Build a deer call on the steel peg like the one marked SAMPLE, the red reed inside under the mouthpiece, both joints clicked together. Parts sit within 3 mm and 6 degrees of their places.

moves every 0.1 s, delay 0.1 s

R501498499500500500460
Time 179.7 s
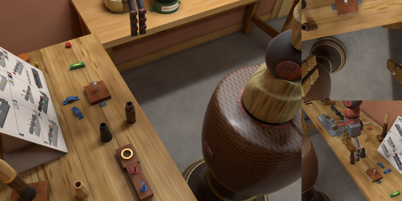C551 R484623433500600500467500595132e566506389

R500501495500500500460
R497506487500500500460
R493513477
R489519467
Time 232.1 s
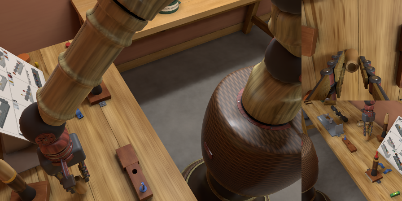C551 R450668324500600500588500547029e525529354

R499469548
R500471550500500500500
R500471550
R500470550
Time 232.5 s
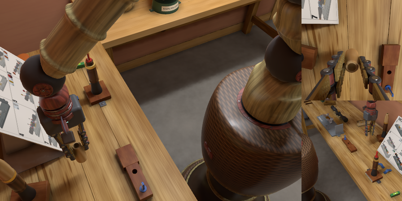C551 R449656344500600499588501547029e532522364

R500470550
R500471550
R500472550
R500471550
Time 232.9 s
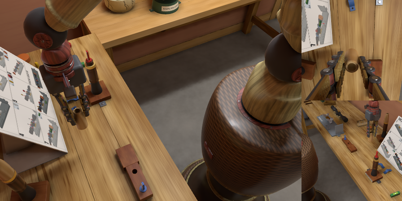C551 R449644365499600499588501547029e537517373

R500470550
R500470549
R500471549
R500471549
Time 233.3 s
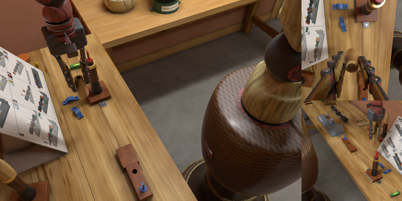C551 R448632385500600499588501547029e541514380

R500471549
R500472549
R500475548
R501491539
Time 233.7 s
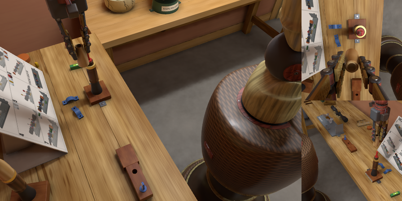C551 R447621406500600499588501547029e543513387

R501506527
R501520513
R501523503
R502522499
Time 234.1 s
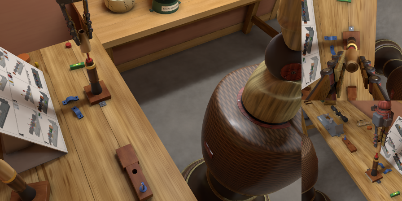C551 R447625416500600500588500547029e540515390

R502517499500500500500
R502509500
hold
hold
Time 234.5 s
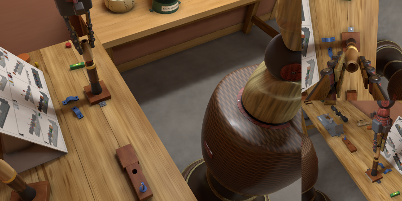C551 R447632416500600500588500547029e538517391

hold
hold
hold
R501499498
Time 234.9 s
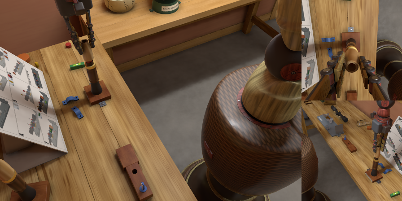C551 R447631416500600500588500547029e538517391

R502498497
hold
hold
hold
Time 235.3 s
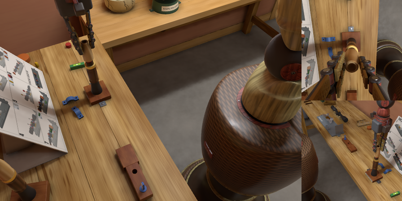C551 R447631416500600500588500547029e538516391

hold
R501501499
R501503499
R502505499
R502506499
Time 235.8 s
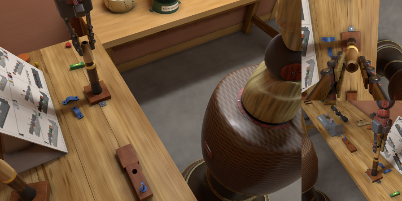C551 R447633416500600500588500547029e537517391

R502508499
R501510500
R502511500
R502510499
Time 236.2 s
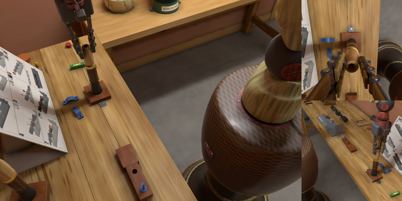C551 R447636416500600500588500547029e536518391

R502511499
R501511499
R502509499
hold
